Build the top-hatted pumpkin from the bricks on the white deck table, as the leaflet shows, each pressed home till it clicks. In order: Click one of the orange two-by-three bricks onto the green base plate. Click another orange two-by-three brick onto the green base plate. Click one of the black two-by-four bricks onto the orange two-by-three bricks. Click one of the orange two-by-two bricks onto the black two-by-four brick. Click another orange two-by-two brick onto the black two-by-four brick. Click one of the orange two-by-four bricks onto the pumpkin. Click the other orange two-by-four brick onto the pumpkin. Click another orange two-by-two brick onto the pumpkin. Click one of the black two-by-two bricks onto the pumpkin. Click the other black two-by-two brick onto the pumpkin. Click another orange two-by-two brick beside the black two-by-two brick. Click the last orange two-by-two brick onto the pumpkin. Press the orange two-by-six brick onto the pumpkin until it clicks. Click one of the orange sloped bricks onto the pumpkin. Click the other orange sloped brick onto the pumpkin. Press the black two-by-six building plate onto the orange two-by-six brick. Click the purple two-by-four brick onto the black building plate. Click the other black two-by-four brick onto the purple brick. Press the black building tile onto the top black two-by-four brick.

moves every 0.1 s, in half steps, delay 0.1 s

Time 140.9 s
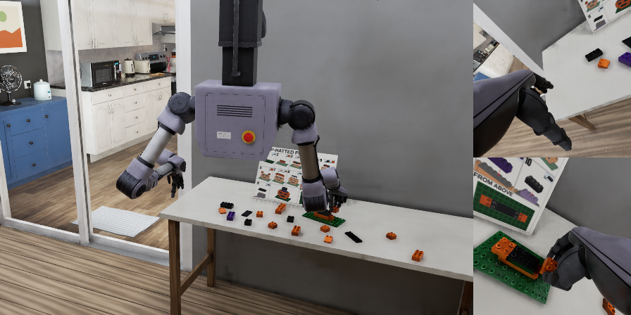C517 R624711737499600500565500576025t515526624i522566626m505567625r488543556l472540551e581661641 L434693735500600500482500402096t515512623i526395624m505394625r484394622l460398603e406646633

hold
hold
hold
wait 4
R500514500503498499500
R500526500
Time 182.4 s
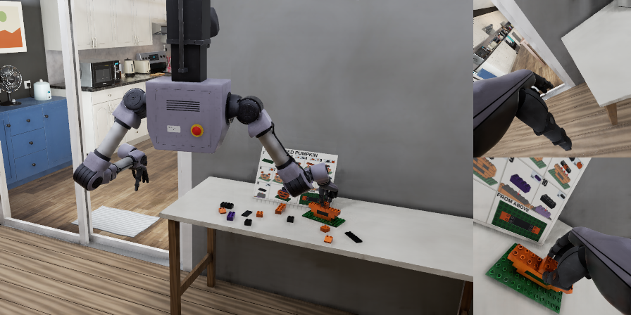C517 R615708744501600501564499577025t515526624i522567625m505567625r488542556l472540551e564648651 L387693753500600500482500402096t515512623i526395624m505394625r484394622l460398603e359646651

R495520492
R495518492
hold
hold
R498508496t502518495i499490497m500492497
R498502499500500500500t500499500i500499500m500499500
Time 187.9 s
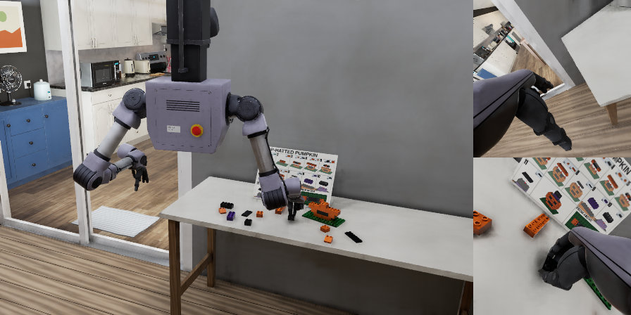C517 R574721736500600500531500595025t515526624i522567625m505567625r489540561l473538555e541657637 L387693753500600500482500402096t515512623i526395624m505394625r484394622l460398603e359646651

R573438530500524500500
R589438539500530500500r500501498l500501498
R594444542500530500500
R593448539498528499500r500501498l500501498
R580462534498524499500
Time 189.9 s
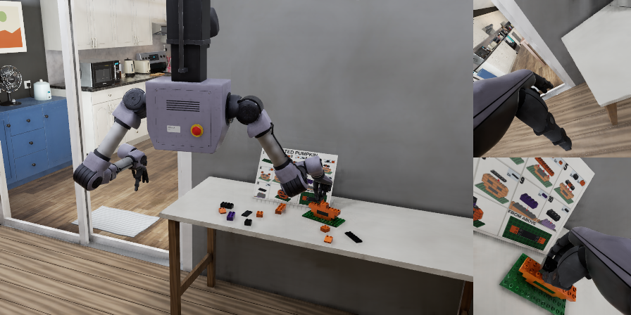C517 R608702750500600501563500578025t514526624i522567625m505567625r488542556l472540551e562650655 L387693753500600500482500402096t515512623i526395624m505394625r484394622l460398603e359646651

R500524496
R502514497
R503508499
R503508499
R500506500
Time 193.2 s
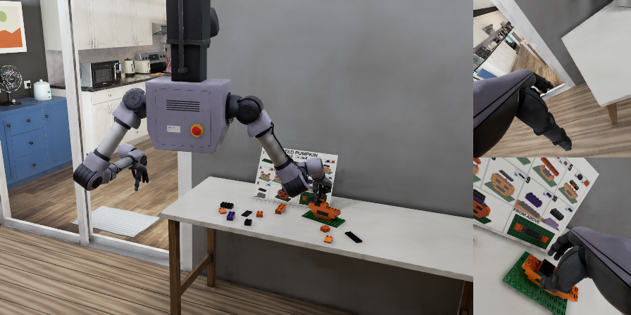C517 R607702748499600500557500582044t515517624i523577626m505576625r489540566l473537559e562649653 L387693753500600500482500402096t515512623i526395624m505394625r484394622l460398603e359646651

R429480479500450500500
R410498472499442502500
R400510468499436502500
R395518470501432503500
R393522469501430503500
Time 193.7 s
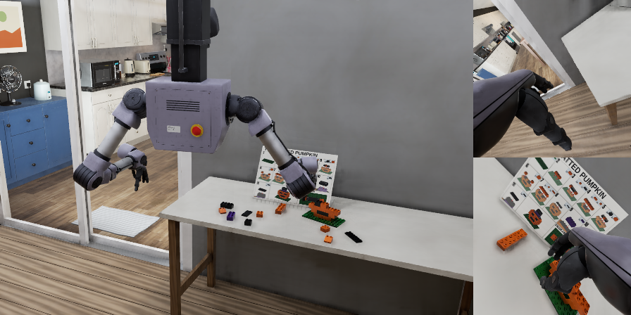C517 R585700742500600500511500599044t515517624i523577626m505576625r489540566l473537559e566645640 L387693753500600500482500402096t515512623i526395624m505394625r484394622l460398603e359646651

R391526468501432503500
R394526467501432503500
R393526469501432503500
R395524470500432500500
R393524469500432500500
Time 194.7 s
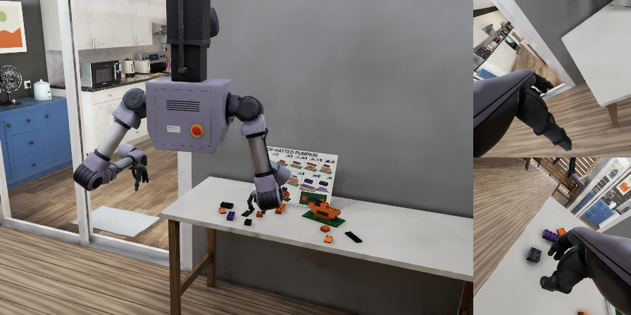C517 R529712726500600501410500543044t515517624i523577626m505576625r489540566l473537559e536659639 L387693753500600500482500402096t515512623i526395624m505394625r484394622l460398603e359646651

R454510487500470500500
R474506494498484499500
R488502497497492501500
hold
R500500500
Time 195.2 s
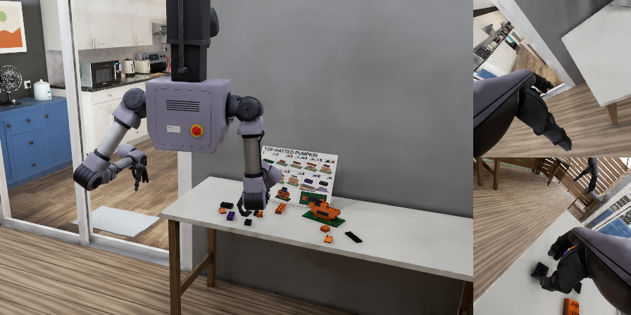C517 R520714723500600500403500524044t515517624i523577626m505576625r489540566l473537559e523662644 L387693753500600500482500402096t515512623i526395624m505394625r484394622l460398603e359646651

hold
hold
hold
R500516500
R500532500
R500538500
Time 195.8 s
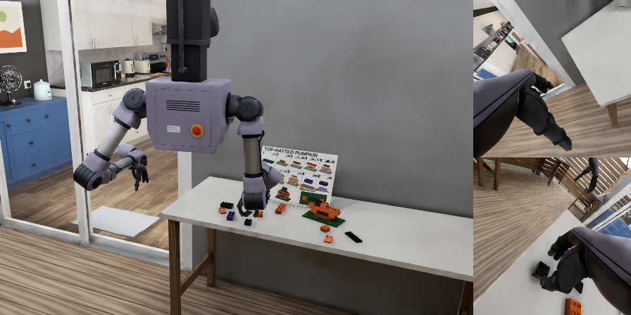C517 R520717723500600500403500524044t515517624i523577626m505576625r489540566l473537559e523662644 L387693753500600500482500402096t515512623i526395624m505394625r484394622l460398603e359646651

R500536500t500501500i500497500m500498500
R500530500t500505500i499494500m500495500
R500522500t500508500i499491500m500492500
R500512500t500511500i499490500m500490500
R500504500t500510500i499494500m500490500
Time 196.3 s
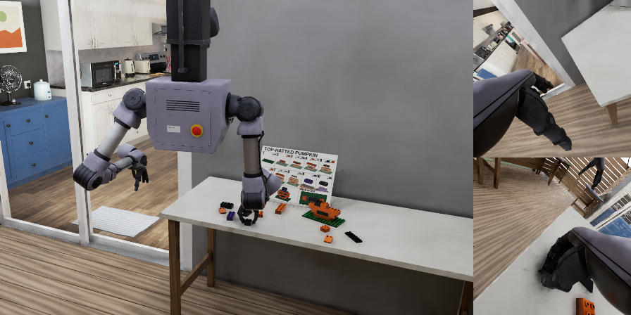C517 R520725723500600500403500524032t515523624i522569626m505570625r489540566l473537559e522663646 L387693753500600500482500402096t515512623i526395624m505394625r484394622l460398603e359646651

Rt500499500i500498500m500499500
Rt501511497i499492498m500495497r500500498l500500499
Rt502525491i499486495m500489494r500500497l500500497
Rt504535487i499482494m500484493
R500498500r500500497
R504490500500502500500t504534487i498481494m500484494r500500497l500500498
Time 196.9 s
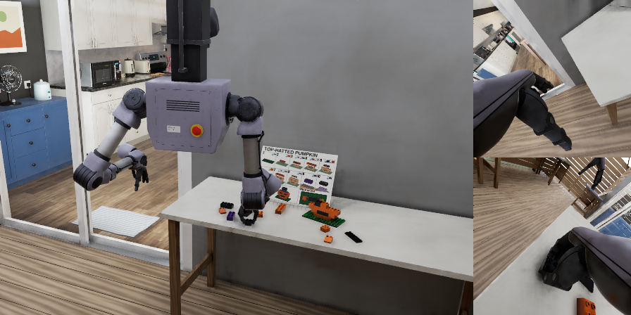C517 R520725723500600500403500524026t515525624i522566625m505566625r489540564l473537557e522663646 L387693753500600500482500402096t515512623i526395624m505394625r484394622l460398603e359646651

R513480498500508500500l500500498
R534470494500520500500r500500497l500500498
R557466490500532500500m500483493l500501498
R585466486500548500500
R604470485502558501500r500501497l500501498
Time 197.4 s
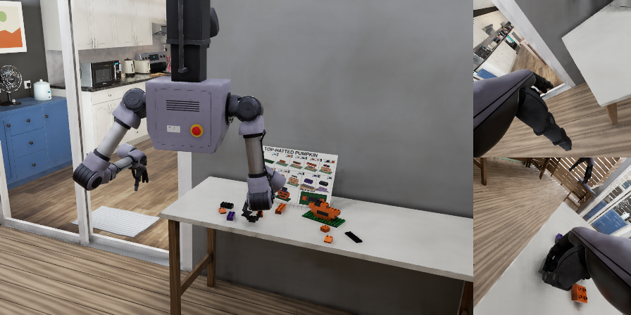C517 R527719722500600500407500537025t514526624i522566626m505566625r489541559l473538554e530660640 L387693753500600500482500402096t515512623i526395624m505394625r484394622l460398603e359646651

R613474486502562501500
R617476491502564501500
R620476497502568501500t505533487m500484493r500501499l500501499
R619476504501568498500
R615478510501566498500
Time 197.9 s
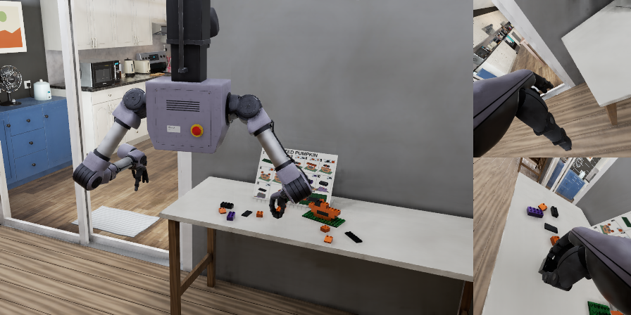C517 R557712719499600500443500582025t515525624i522566626m505566625r488542556l473539552e563641623 L387693753500600500482500402096t515512623i526395624m505394625r484394622l460398603e359646651

R613478518503564499500
R617476526501566498500
R619476531501568498500
R614478540501568498500
R611480545501566498500
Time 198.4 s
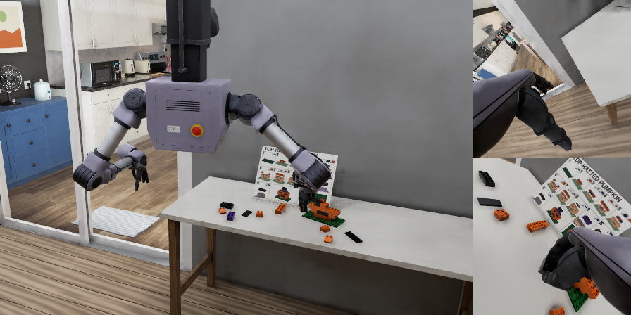C517 R588705724499600500501500600025t515526624i522566626m505566625r488542556l472540551e576629624 L387693753500600500482500402096t515512623i526395624m505394625r484394622l460398603e359646651

R608482548501566498500t504532488m500485494r500501500l500501499
R601484549499560497500
R585494541499550497500
R566502535499542497500
R541510522499528497500
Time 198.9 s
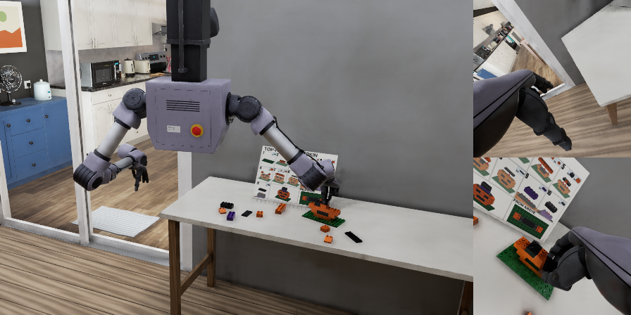C517 R615701736499600501553500585025t515526624i522566626m505566625r488543556l472540551e575637639 L387693753500600500482500402096t515512623i526395624m505394625r484394622l460398603e359646651

R522512511499516497500
R510508503
hold
hold
hold
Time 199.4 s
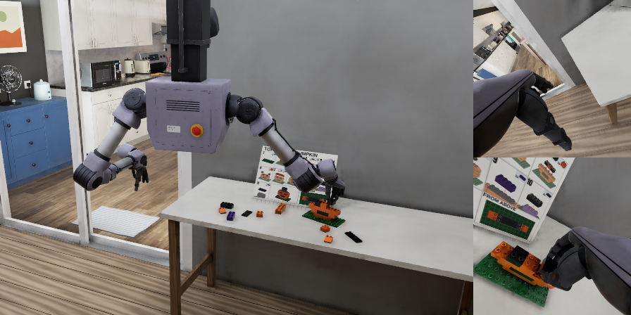C517 R621702739500600501564500577025t515526624i522566626m505566625r488543556l472540551e572641646 L387693753500600500482500402096t515512623i526395624m505394625r484394622l460398603e359646651

hold
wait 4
R501514498502498501500
R501528498503498502500
R498526499
R496514502
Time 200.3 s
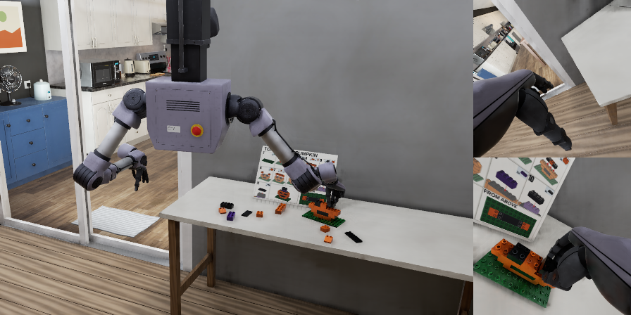C517 R621706738499600502564499577025t515526624i522566626m505566625r488543556l472540551e571642646 L387693753500600500482500402096t515512623i526395624m505394625r484394622l460398603e359646651

R498508503
R499506502
R500506500
R498508499
R498512496499500502500
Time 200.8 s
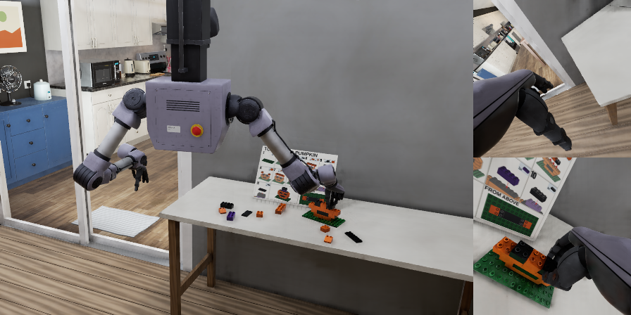C517 R621708739499600502564499577025t515525624i522566626m505566625r488543556l472540551e569644647 L387693753500600500482500402096t515512623i526395624m505394625r484394622l460398603e359646651

R498516496
R496520495
R495522492
hold
hold
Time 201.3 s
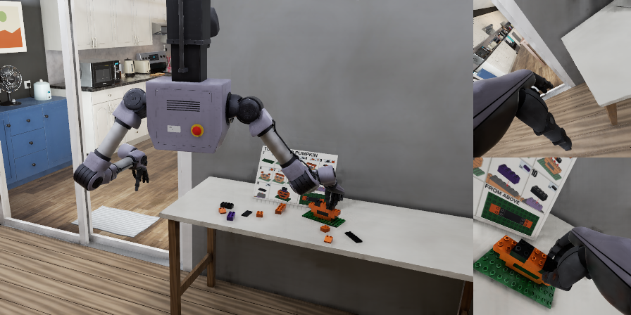C517 R621709739499600502563499577025t515525624i522566626m505566625r488543556l472540551e569644648 L387693753500600500482500402096t515512623i526395624m505394625r484394622l460398603e359646651

hold
R498508496t501517495i499491497m500492497
R498502499t500499500i500499500m500499500
R500500500500500500500i500501500m500501500
hold
Rt500501500i500501500m500501500
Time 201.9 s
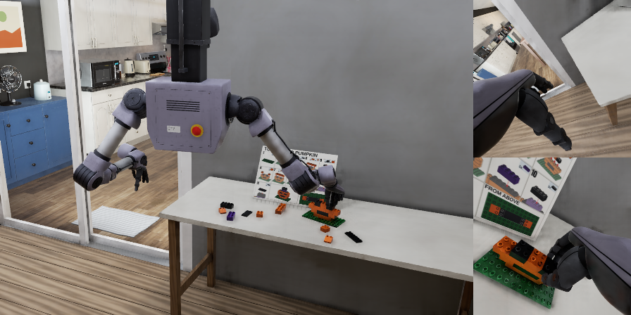C517 R621709739499600502563499577030t515523624i522567626m505567625r488543556l472540551e569644648 L387693753500600500482500402096t515512623i526395624m505394625r484394622l460398603e359646651

Rt500500499i500501500m500501500
Rt500496500i500505500m500505500
Rt500493500i501509500m500508500r500498504l500499504
Rm500508500r500499505
Rt500497500m500504500r500499505l500499504
Ri500501499r500499505l500499504
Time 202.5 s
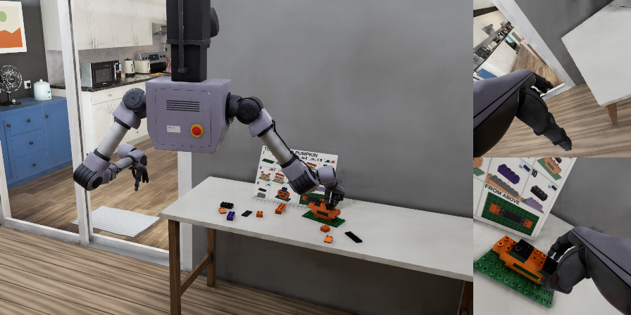C517 R621709739499600502563499577045t515516624i523576626m505576625r488542560l472539554e569644648 L387693753500600500482500402096t515512623i526395624m505394625r484394622l460398603e359646651

Rt500501500r500499504l500499504
Rr500499504l500499504
Rr500499502l500499502
hold
hold
R500486500
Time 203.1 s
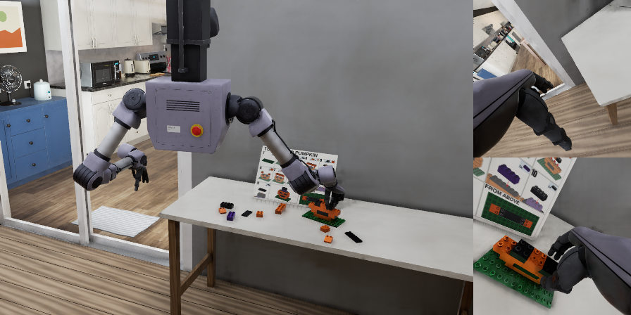C517 R621709739499600502563499577044t515517624i523576625m505576625r489540566l473538559e569644648 L387693753500600500482500402096t515512623i526395624m505394625r484394622l460398603e359646651

R498468496500502500500
R494454483500506500500
R489450463498510499500
R479468438498514499500
R470494417497518501500
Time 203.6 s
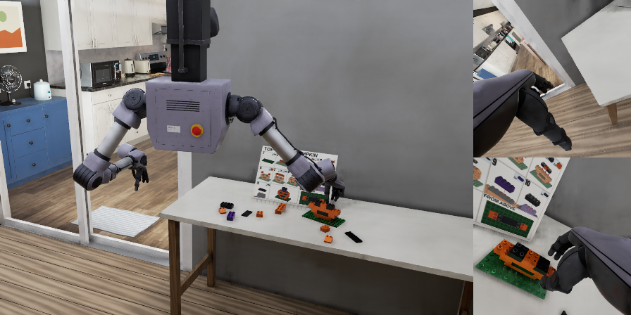C517 R619699733500600502568499574044t515517624i523576625m505576625r489540566l473538559e574638640 L387693753500600500482500402096t515512623i526395624m505394625r484394622l460398603e359646651

R466526410499520502500
R467548415500520500500
R473560435498516499500
R482560456497514501500
R492546479499510502500
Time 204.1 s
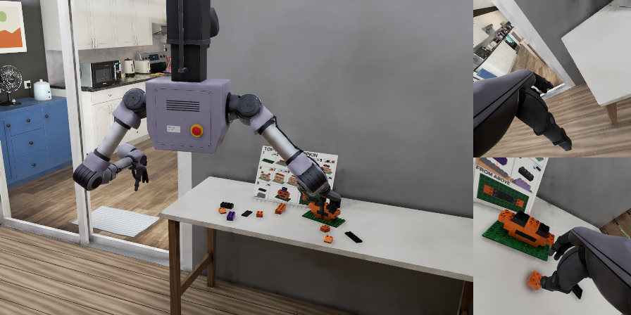C517 R611709713500600500579500561044t515517624i523576625m505576625r489540566l473538559e572632623 L387693753500600500482500402096t515512623i526395624m505394625r484394622l460398603e359646651

R498530492500506500500
R501514498
hold
hold
hold
R500516500
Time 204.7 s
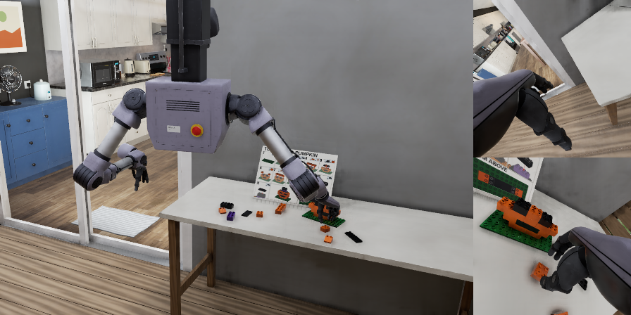C517 R610715711500600500581500558044t515517624i523576625m505576625r489540566l473538559e566638623 L387693753500600500482500402096t515512623i526395624m505394625r484394622l460398603e359646651

R500532500500502500500
R497540501
R497538501t500502500i500499500m500498500
R500532500t500505500i500496500m500495500
R500522500t500508500i499492500m500492500
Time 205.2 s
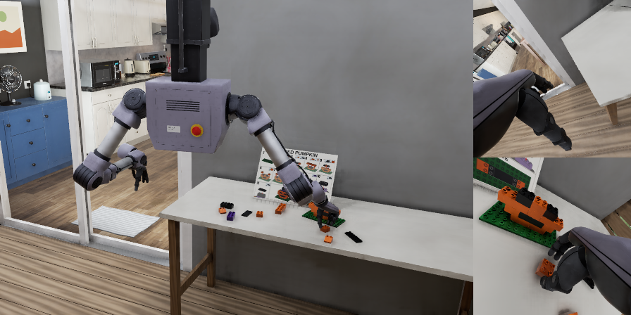C517 R610722711500600500582500557044t515517624i523576625m505576625r489540566l473538559e561644626 L387693753500600500482500402096t515512623i526395624m505394625r484394622l460398603e359646651

R500512500t500510500i499490500m500490500
Rt500510500i499489500m500489500
Rt500500501i500499500m500500499
R501500498t501512497i500496499m500495498r500500499l500500499
Rt503526491i499491497m500490495r500500497l500500497
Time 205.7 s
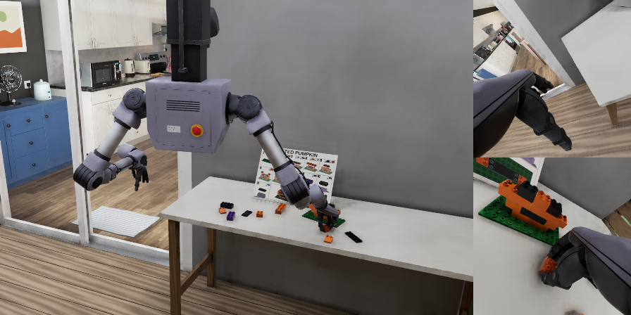C517 R610725711500600500582500557028t514523625i522567626m505567626r489540566l473538559e559646628 L387693753500600500482500402096t515512623i526395624m505394625r484394622l460398603e359646651

Rt504535486i499484495m500484493
Rt504532487m500483493r500500497
Rt504533487i498481494m500481492r500500497l500500498
R500492500l500500498
R500478500500498500500r500500497l500500498
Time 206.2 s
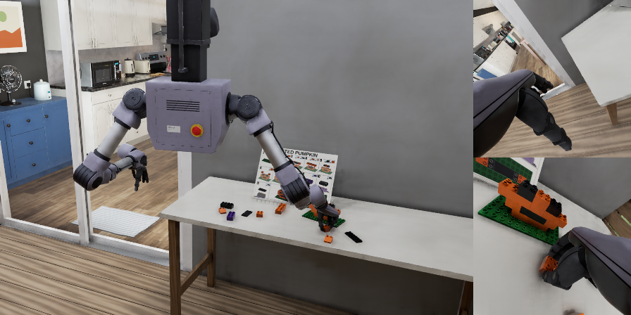C517 R610725711500600500582500557025t515527624i522568625m505568625r489540562l473538556e559646627 L387693753500600500482500402096t515512623i526395624m505394625r484394622l460398603e359646651

R506456506500494500500r500501497l500501498
R512436512500488500500
R520426526499484502500r500501498l500501498
R531428542499480502500
R542436558499478502500
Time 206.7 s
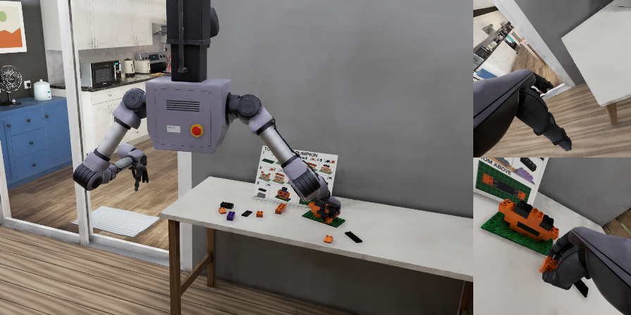C517 R613712714500600500577500564025t515527624i522567625m505567625r488541558l473539553e569636624 L387693753500600500482500402096t515512623i526395624m505394625r484394622l460398603e359646651

R551448570500478500500r500501499l500501499
R550468569500482500500
R541488557500486500500
R529502541500488500500
R516508524
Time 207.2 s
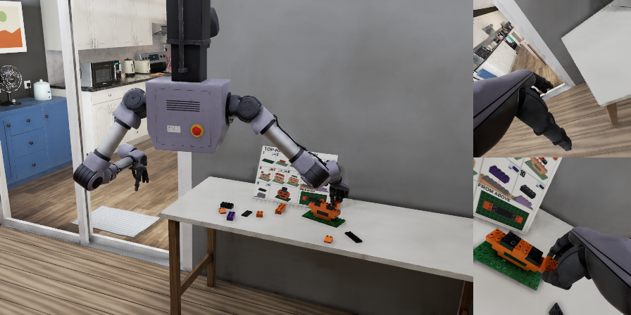C517 R625701730499600500565501576025t515527624i522567625m505567625r488542556l472540551e578633638 L387693753500600500482500402096t515512623i526395624m505394625r484394622l460398603e359646651

R508508510500498500500
hold
hold
R500500500501500498500
hold
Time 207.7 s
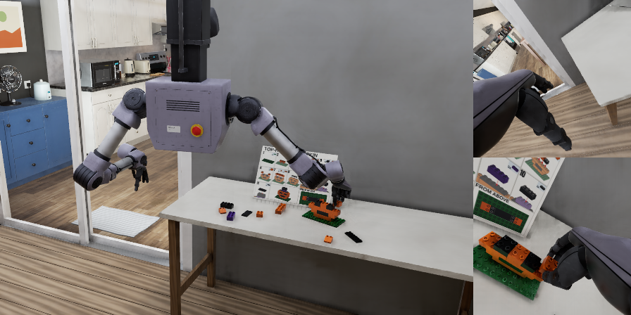C517 R627702733499600500562501578025t515527624i522567625m505567625r488542556l472540551e577636643 L387693753500600500482500402096t515512623i526395624m505394625r484394622l460398603e359646651

hold
hold
hold
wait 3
R500514500502498501500
R500526500
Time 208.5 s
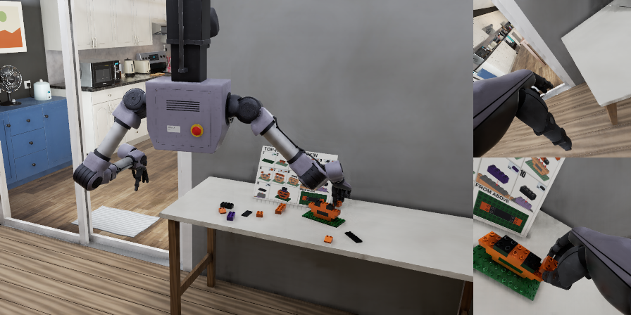C517 R627703733499600500562500579025t515527624i522567625m505567625r488542556l472540551e577636642 L387693753500600500482500402096t515512623i526395624m505394625r484394622l460398603e359646651

R497524501502498501500
R496514502
R499508502
R499506502
R500506500
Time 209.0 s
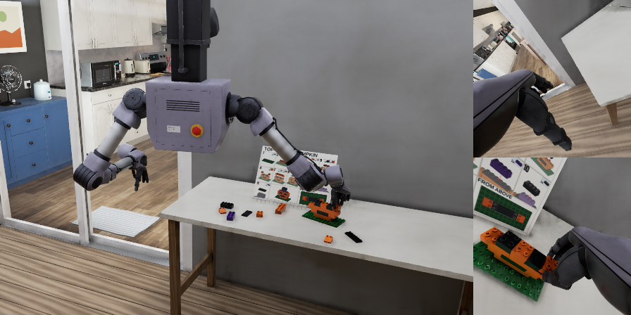C517 R627707734499600501561500579025t515527624i522567625m505567625r488542556l472540551e574639644 L387693753500600500482500402096t515512623i526395624m505394625r484394622l460398603e359646651

R498508499
R498512499
R498514496499500502500
R496518495
R495520492
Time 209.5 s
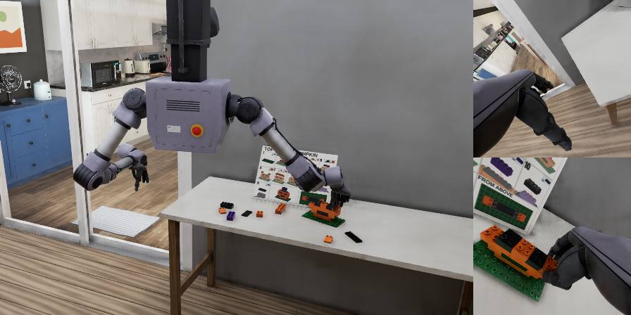C517 R627709734498600501561500579025t515527624i522567625m505567625r488542556l472540551e573640645 L387693753500600500482500402096t515512623i526395624m505394625r484394622l460398603e359646651

Rt503534486m500483494r500501499
R494516494
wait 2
R498508496t501518495i499491498m500491497
R500500500500500500500t500500501i500499500m500499500
R500500500t500499500i500501500m500501500
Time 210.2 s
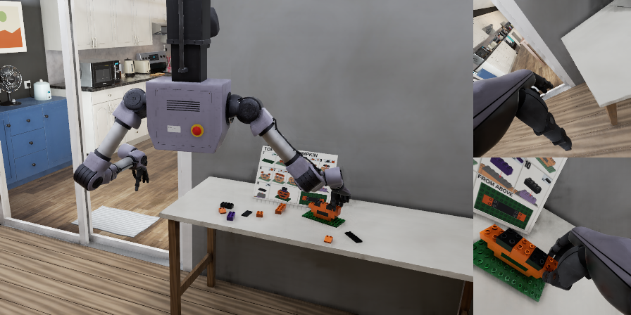C517 R627709734499600501561500579026t515526624i522567625m505567625r488543555l472540551e573640645 L387693753500600500482500402096t515512623i526395624m505394625r484394622l460398603e359646651

hold
Rt500500499i500501500m500501500
Ri500501500m500501500
R500500500t500496500i500505500m500505500r500500501
Rt500492500i501509500m500509500r500498505l500499504
Ri501507500m500507500r500497506
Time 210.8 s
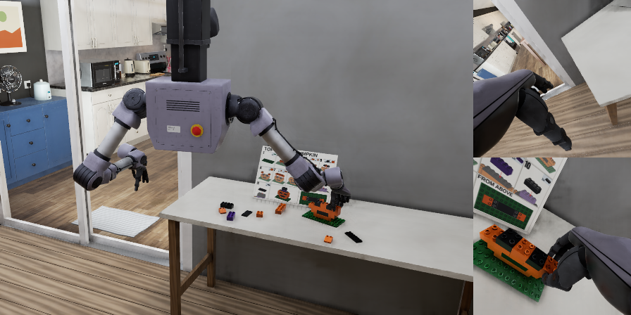C517 R627709734499600501561500579032t515523624i523570626m505570625r488543555l472540551e573640645 L387693753500600500482500402096t515512623i526395624m505394625r484394622l460398603e359646651

Rt500496500i500503500m500503500r500497507l500499505
Rt501500500r500499505l500499504
Rt500501500r500500504l500499504
hold
hold
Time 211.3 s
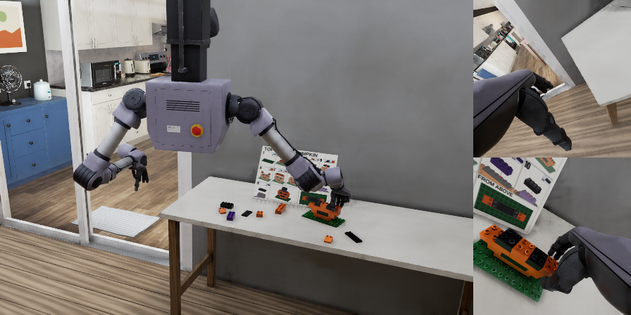C517 R627709734499600501561500579045t515517624i523577626m505576626r489540564l473538558e573640645 L387693753500600500482500402096t515512623i526395624m505394625r484394622l460398603e359646651

R498484499500498500500r500500501
R496468500500494500500
R487456502500484500500
R474454505500474500500
R449464507500462500500
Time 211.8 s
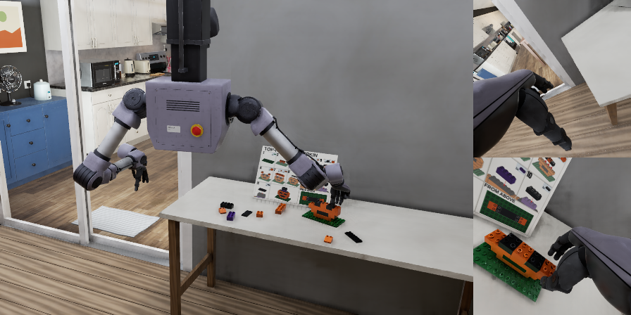C517 R626703734499600501556499583044t515517624i523577626m505576626r489540566l473538559e577636642 L387693753500600500482500402096t515512623i526395624m505394625r484394622l460398603e359646651

R425480509499450502500
R407498512499440502500
R396510515502434501500
R391520514502432501500
R390524513499430502500
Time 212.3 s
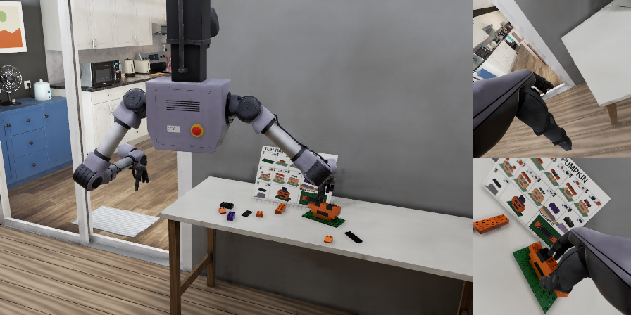C517 R605699737499600501512499599044t515517624i523577626m505576626r489540566l473538559e579631637 L387693753500600500482500402096t515512623i526395624m505394625r484394622l460398603e359646651

R389524515499430502500
R387522518502428501500
R389524518502430501500
R390524516499430502500
R388526517499430502500
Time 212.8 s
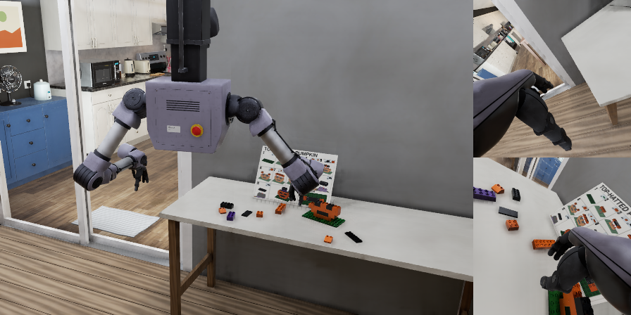C517 R576705741500600501450499587044t515517624i523577626m505576626r489540566l473538559e568644644 L387693753500600500482500402096t515512623i526395624m505394625r484394622l460398603e359646651

R388524517500430500500
R390524516500432500500
R396522515500434500500
R410518514500444500500
R426514511498454499500
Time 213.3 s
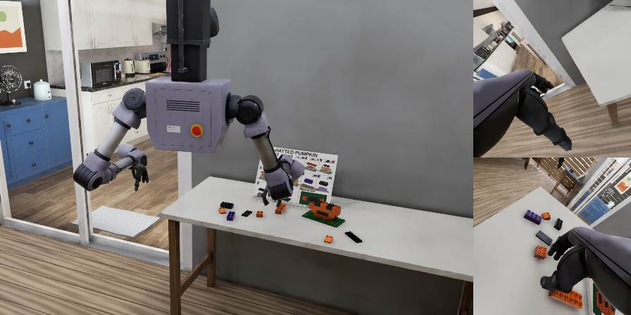C517 R547712745500600501409499540044t515517624i523577626m505576626r489540566l473538559e546657662 L387693753500600500482500402096t515512623i526395624m505394625r484394622l460398603e359646651

R452510506498470499500
R472506504500482500500
R489502503500492500500
R497500501
hold
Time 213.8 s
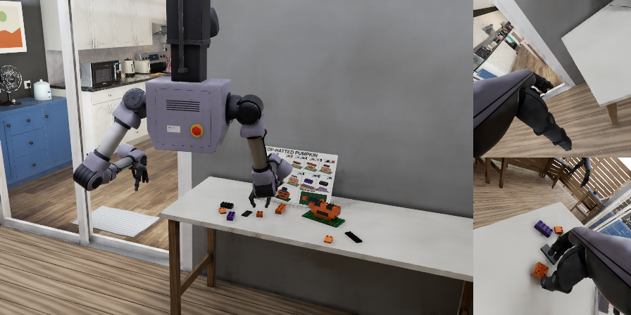C517 R536714747500600501401500515044t515517624i523577626m505576626r489540566l473538559e534660671 L387693753500600500482500402096t515512623i526395624m505394625r484394622l460398603e359646651

hold
hold
hold
R500516500
R499532497500502500500
R498538499
